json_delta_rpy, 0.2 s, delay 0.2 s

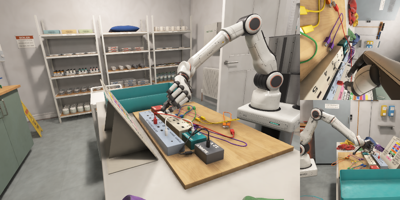R 745 -158 119, 80 -18 -58, 26 96 7, 6, tips 21 47 177, 22 86 178, 9 62 105, -14 58 93, -30 55 84. Base. Camera 1209 407 388, -53 -80 -29, -82 57 -6

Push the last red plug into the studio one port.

{"arm": {"position": {"x": -3.0, "y": 4.9, "z": -1.7}, "rotation": {"roll": -6.1, "pitch": 0.8, "yaw": 2.8}}}
